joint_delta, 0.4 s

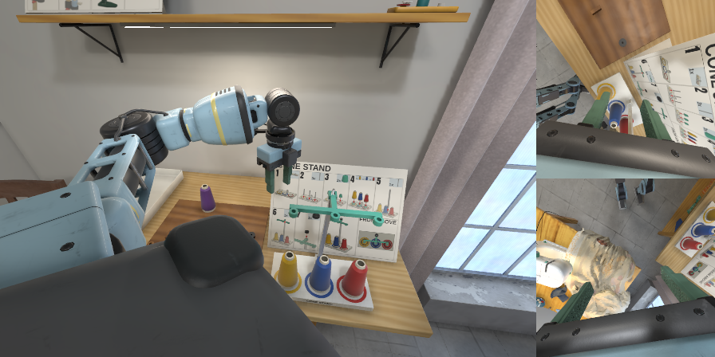R joints 127 33 -74 96 -65 115 -108, 402 -159 498, 0 0 -100, 0 100 0, 110. L joints 103 75 -81 103 92 -98 -57, 421 449 280, 0 0 -100, 100 8 0, 50. Torso joints 496. Base. Head 53 34. Camera 96 70 638, 50 66 -56, 80 -61 0

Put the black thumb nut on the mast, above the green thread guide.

L459560490496477545607500 B500500500
